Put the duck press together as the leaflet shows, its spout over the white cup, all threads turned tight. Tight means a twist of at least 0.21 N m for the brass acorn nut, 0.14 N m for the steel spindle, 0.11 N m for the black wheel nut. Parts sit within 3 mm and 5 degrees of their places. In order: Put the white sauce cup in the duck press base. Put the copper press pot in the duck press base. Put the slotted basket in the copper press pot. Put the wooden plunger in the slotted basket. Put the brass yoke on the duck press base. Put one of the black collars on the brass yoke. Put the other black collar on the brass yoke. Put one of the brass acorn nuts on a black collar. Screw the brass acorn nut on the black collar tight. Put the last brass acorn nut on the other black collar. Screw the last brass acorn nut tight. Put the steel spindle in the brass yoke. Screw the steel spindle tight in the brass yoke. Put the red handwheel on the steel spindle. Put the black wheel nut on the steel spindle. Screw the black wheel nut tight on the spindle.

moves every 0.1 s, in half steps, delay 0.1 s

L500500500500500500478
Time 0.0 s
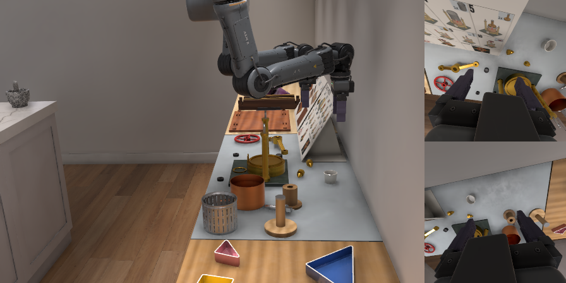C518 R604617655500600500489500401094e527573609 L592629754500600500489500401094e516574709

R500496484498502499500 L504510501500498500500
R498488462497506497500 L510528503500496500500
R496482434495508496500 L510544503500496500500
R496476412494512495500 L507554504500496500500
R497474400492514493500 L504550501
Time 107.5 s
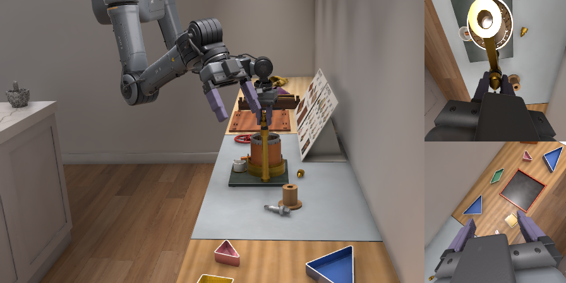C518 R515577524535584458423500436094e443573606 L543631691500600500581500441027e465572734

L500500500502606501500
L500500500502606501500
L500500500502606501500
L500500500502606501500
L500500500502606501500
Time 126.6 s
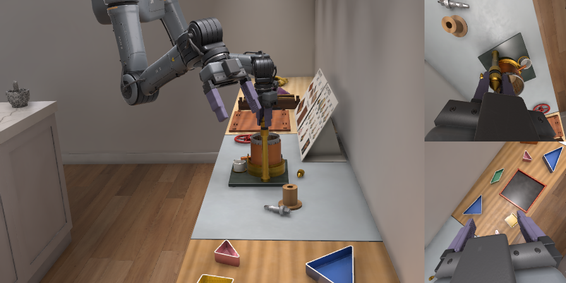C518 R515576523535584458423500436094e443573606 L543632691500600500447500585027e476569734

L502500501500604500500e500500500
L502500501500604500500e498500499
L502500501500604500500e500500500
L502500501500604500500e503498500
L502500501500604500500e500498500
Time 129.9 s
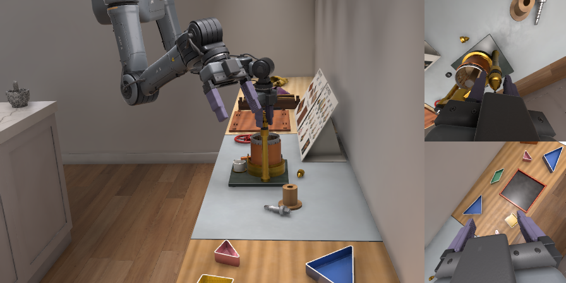C518 R515576524535584458423500436094e443573606 L543632691500600500428500431040e464573735

L502500501500396500500e513494488
L500500500500396500500
L500500497500396500500
L500500500500396500500
L502500501503398500500
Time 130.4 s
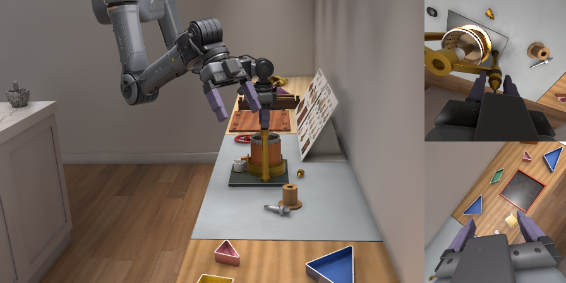C518 R515576524535584458423500436094e443573606 L543632691500600500529500404040e467571731

L501498498503398500500
L501500498500396500500
L500500500500396500500
L500500500500396500500e509494487
L500500500501398498500e501498498
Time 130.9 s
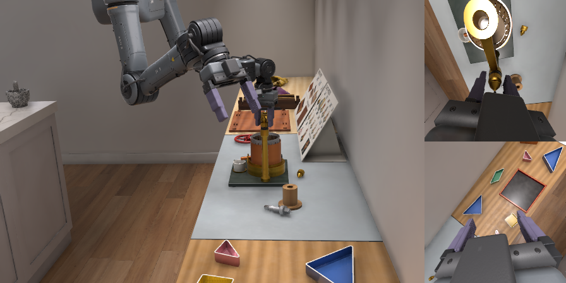C518 R515576523535584458423500437094e443573606 L543632691500600500596500473040e471569726

L499500502501398498500e500500503
L500500500500396500500e502500501
L500500500500396500500e501500498
L500500500500396500500e500500500
L500500500500396500500e499500502
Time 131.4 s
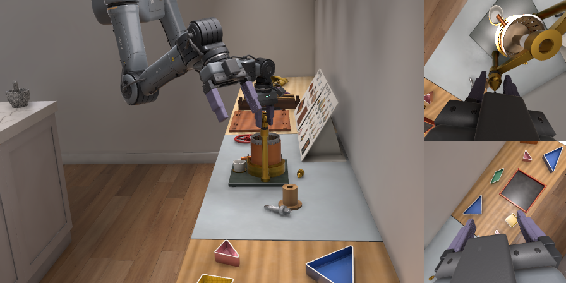C518 R515576524535584458423500436094e443573606 L543632691500600500575500566040e471569726

L500500500500402500500e500500500
L500500500501440498500
L500500500500480500500
hold
L502500501500500500500
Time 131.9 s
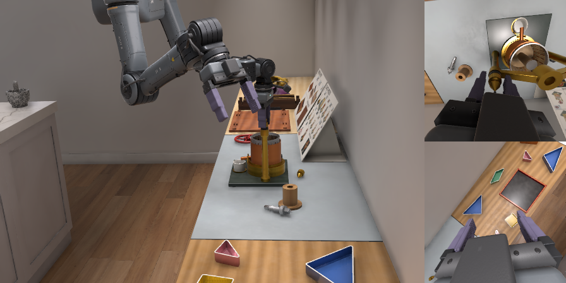C518 R515576524535584458423500436094e443573606 L543632691500600500537500593040e471569725

L500500500500500500460
hold
hold
hold
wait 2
L500500500501508498500
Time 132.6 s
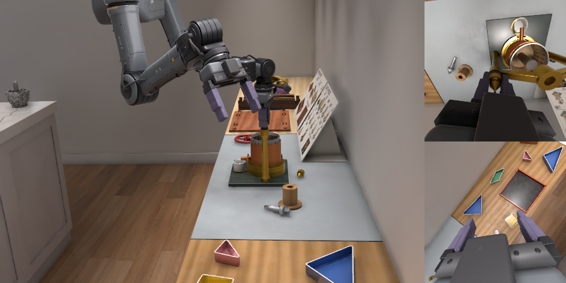C518 R515576524535584458423500436094e443573606 L543632691500600500537500593027e471569725

L500500500500546500500
L500500500500588500500
L500500500500606500500
L500500500500608500500
L500500500500608500500
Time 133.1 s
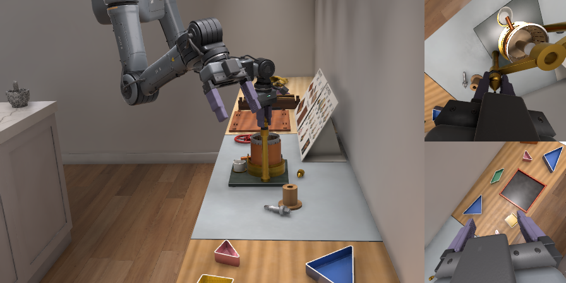C518 R515577524535584458423500436094e443573606 L543632691500600500586500551027e468571730

L500500500500610500500
L500500500500610500500
L500500500500610500500
L500500500502608501500
L500500500502608501500
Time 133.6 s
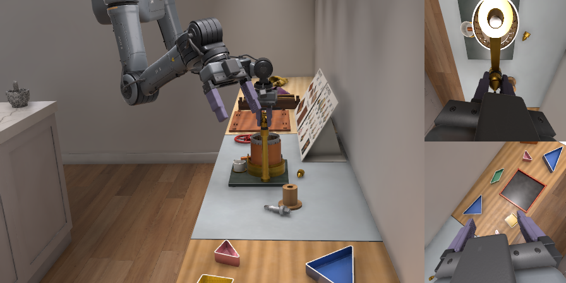C518 R515576524535584458423500436094e443573606 L543632691500600500588500452027e465573734

L500500500500608503500
L500500500500608503500
L500500500500608500500
L500500500500608500500
L500500500500608500500
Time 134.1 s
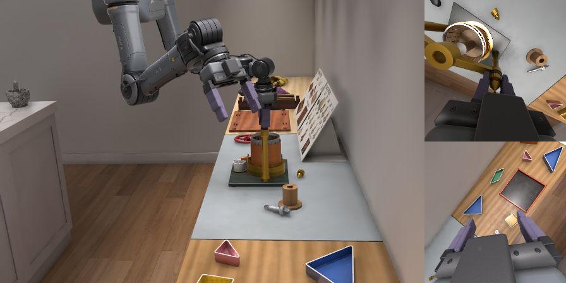C518 R515576524535584458423500436094e443573606 L543632691500600500513500401027e464573735

L500500500502608501500
L500500500502608501500
L500500500500606500500
L500500500500606500500
L500500500500608500500
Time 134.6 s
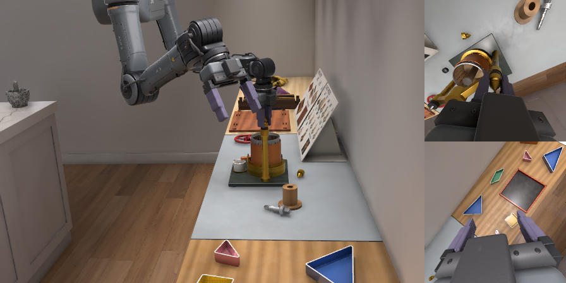C518 R515576524535584458423500436094e443573606 L543632691500600500416500446027e466572735

L500500500502608501500e528492495
L500500500502608501500
L500500500499608502500
L502500501499600502500
L502500501502562501500
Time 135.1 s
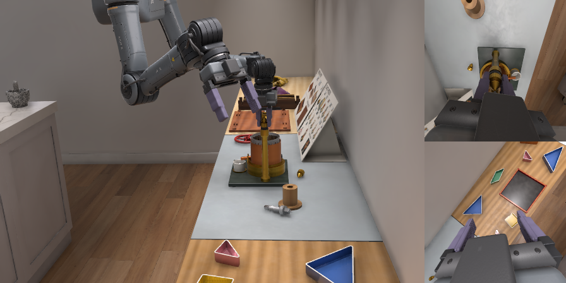C518 R515576524535584458423500436094e443573606 L543632691500600500411500545027e473570734

hold
hold
hold
L502500501500510500500
L502500501500522500500
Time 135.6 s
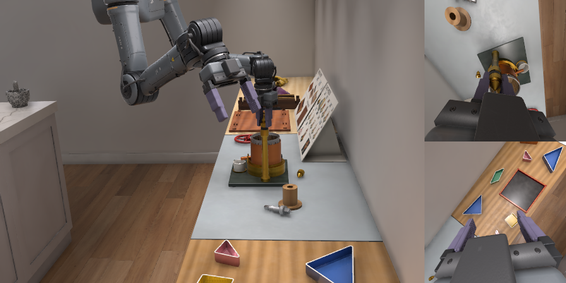C518 R515576524535584458423500436094e443573606 L543632691500600500420500560027e474570734

L502500501500526500500
L502500501500526500500
L502500501500526500500
L502500501500526500500e501498498
L502500501500520500500
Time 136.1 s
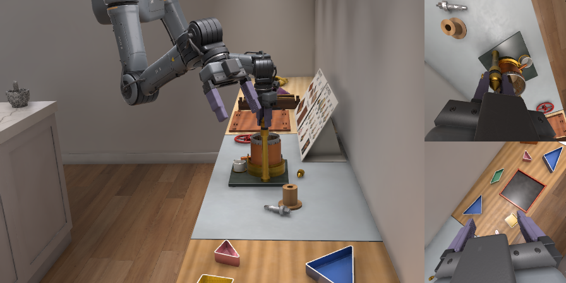C518 R515576523535584458423500436094e443573606 L543632691500600500436500577027e476569734

L500500500500512500500
L500500500500510500500
L500500500500510500500
L500500500500510500500
L500500500500510500500e497500500
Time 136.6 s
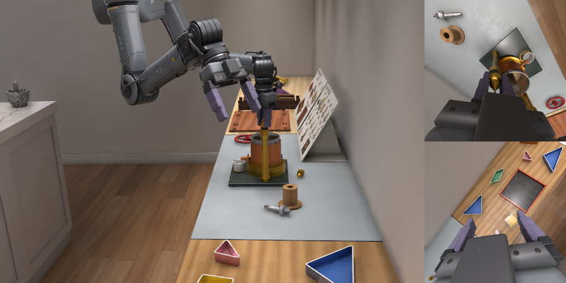C518 R515576524535584458423500436094e443573606 L543632691500600500447500585027e477569734

L500500500500498500500e498500499
hold
hold
hold
hold
L500500500500516500500e497500500
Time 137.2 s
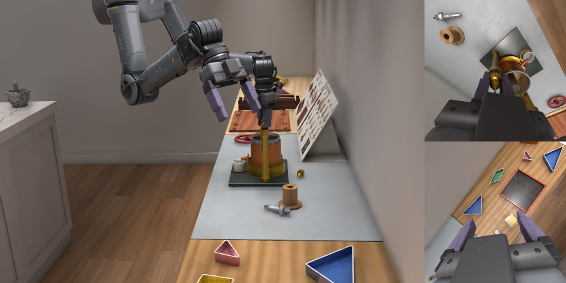C518 R515576524535584458423500436094e443573606 L543632691500600500448500585027e477569734

L500500500500534500500e496502499
L498500499500542500500e494502498
L498500499500542500500
L500500500500544500500e500500500
L500500500500544500500
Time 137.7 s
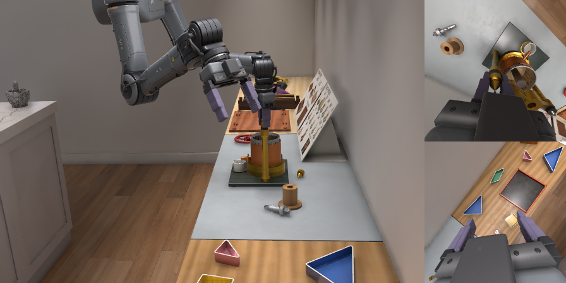C518 R515576524535584458423500436094e443573606 L543632691500600500473500596027e476569734

L500500500500544500500e500500500
L500500500500544500513
L497500500500540500500e497500497
L500500500500536500500
L500500500500530500500e498500499
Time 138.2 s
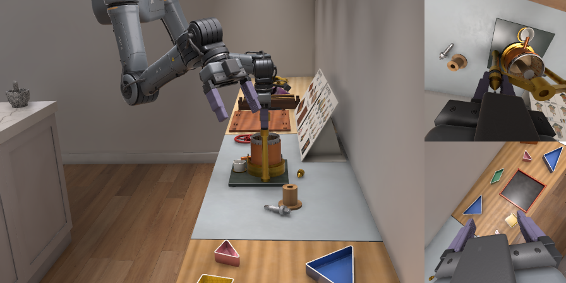C518 R515576524535584458423500436094e443573606 L543632691500600500514500599031e476569734

L502498501500524500500
L497500500500520500500
L500500500500514500500e497500500
hold
L498500499500502500500
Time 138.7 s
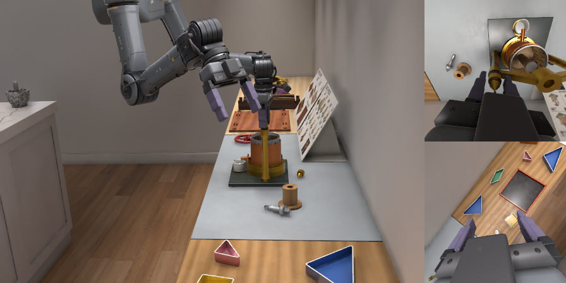C518 R515576524535584458423500436094e443573606 L543632691500600500533500594040e476569734

hold
hold
L500500500500456500500
L500500500500410500500
L500502500500396500500
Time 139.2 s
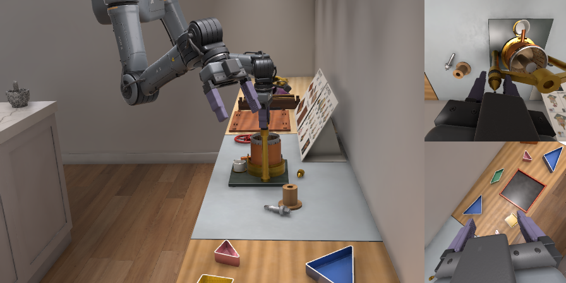C518 R515576524535584458423500436094e443573606 L543632691500600500511500599040e473570734

L502500501500396500500
L500500500500396500500
L498500499501396498500
L499500502501396498500
L502500501500396500500
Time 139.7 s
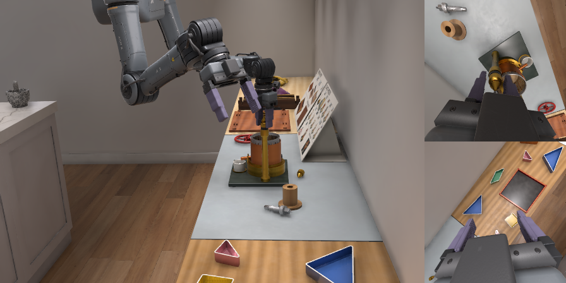C518 R515576524535584458423500436094e443573606 L543632691500600500422500562040e466572735

L500500500500396500500
L500500500500396500500
L500500500500396500500
L500500500501404498500
L500500500501442498500
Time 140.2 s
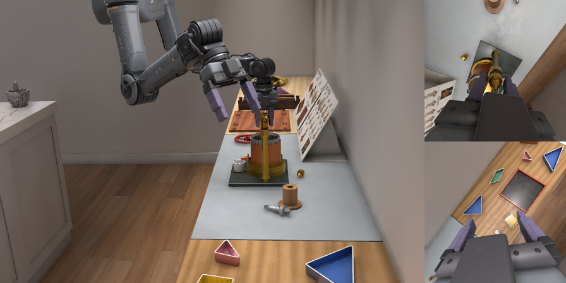C518 R515576524535584458423500436094e443573606 L543632691500600499405500468040e464573735

L500500500500480500500
hold
hold
L500480500
L500460500500502500500
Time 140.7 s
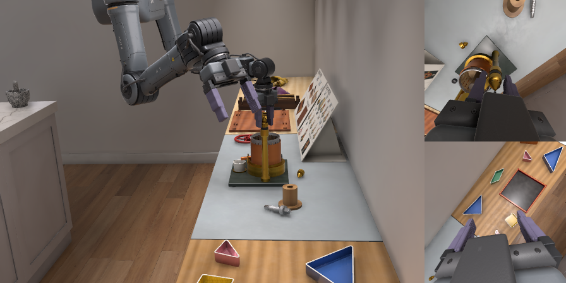C518 R515576524535584458423500436094e443573606 L543632691500600500412500452040e463573735

L500448500500504500500
L500446503502508501506
L501450514504520501500
L501458527506530500500
L500466543504534501500
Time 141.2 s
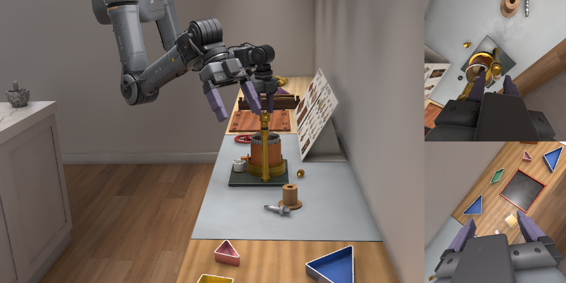C518 R515576523535584458423500436094e443573606 L543618693500600501407501462040e463573735

L500472552504534501500
L499476565506534500500
L498478580507532501500e485506527
L493480591509528502500e481506531
L489482596510522501500e475504529
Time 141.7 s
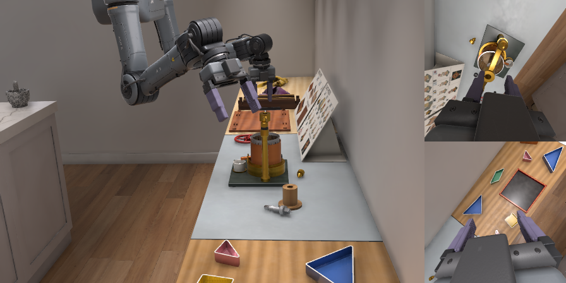C518 R515577524535584458423500436094e443573606 L543610711501600506400502493046e459574740

L482486598508512499500
L479492598508502499500
L482498592510492498500
L485504582508486497500
L489506559505486497500
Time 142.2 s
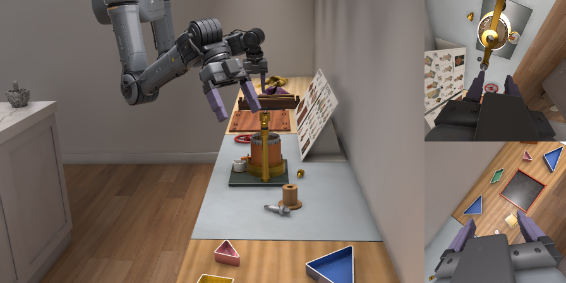C518 R515576524535584458423500436094e443573606 L538608737503599515400503497046e450575748

L493506536504490498500
hold
L500500503500498500500
hold
L500500500
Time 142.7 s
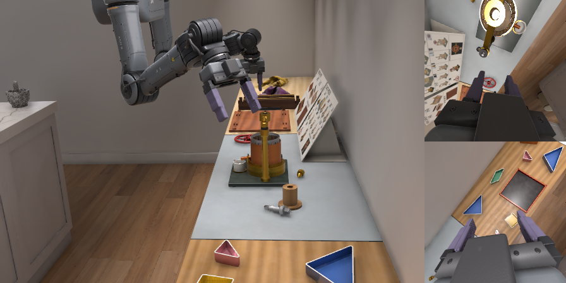C518 R515576524535584458423500436094e443573606 L537609744503599517401504491046e449575750

B501500499
B506495491
B514487475
B524478458
B531471446
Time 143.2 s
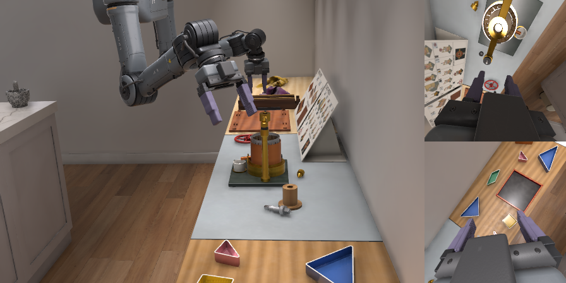C518 R510577516532584456420500441094e442573603 L543609735504599516400504496046e454575747

B536467438
B537465435
B535467438
B531471446
B524479459
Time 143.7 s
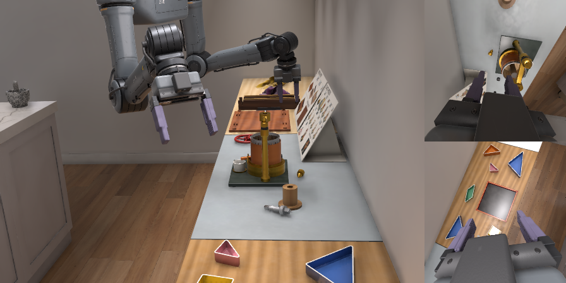C518 R482576477521584450407500462094e438573578 L569609681507599515402504521046e487575714

B514487475
hold
hold
hold
hold
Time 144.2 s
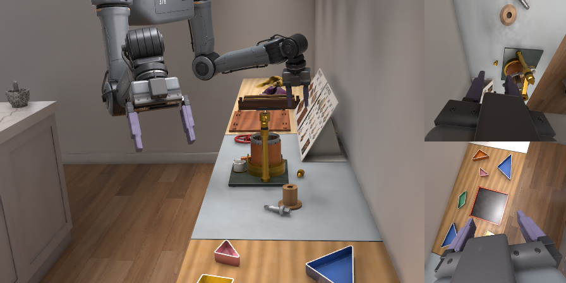C518 R476577472518584449406500467094e436573574 L572609672508599515403504525046e491575708

hold
hold
L501524511500502500500
L502550525503506500500
L502572538506508500500
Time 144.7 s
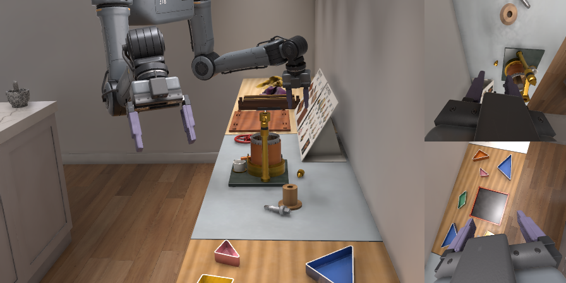C518 R476576472518584449406500467094e436573574 L572614674508598515404504527046e491575710

L505586544504508498500
L507592548503510500500
L508594549503510500500
L509592548504510498500
L508592549506510500500
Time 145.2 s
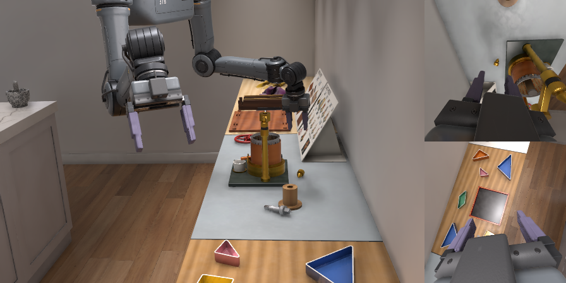C518 R476576472518584449406500467094e436573574 L574640687510598519407503536046e492573723

L511592549506510500500
L514592549504510498500
L515590547503510500500
L512590544503510500500
L513588540504510498500
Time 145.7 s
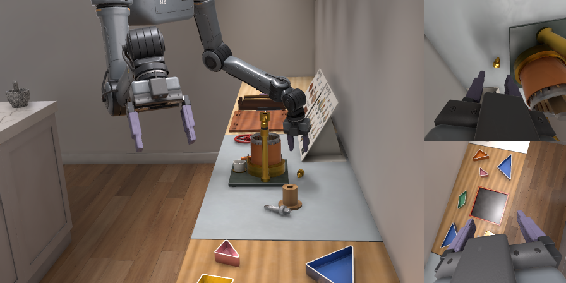C518 R476576472518584449406500467094e436573574 L578665700512597522411501545046e503569729

L510580538504508498500
L508558528503506500500
L504536517
L503518505500502500500
hold
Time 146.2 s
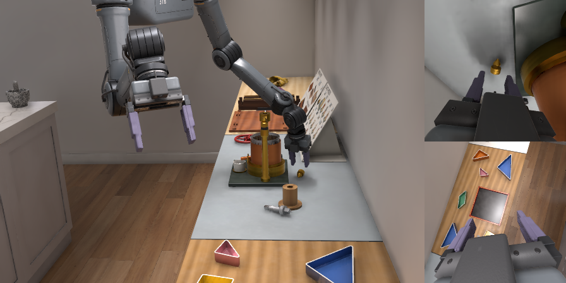C518 R476576472518584449406500467094e436573574 L580680707513596524413500549046e511568726

hold
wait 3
L497500500
hold
L499500502
hold
